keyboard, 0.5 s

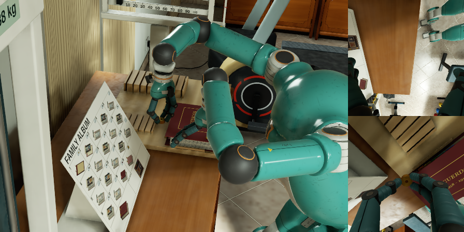R 8 995 1581, 0 100 0, 73 0 69, 16, tips 0 -17 144, 12 16 146, -12 15 146. L 145 954 1348, -1 100 1, 99 1 -17, 126, tips 0 100 127, 12 -101 130, -12 -100 130. Base. Camera 1104, 3 53 85, 100 -5 0

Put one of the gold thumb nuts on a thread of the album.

R> d57 f13 s18 q12 x15
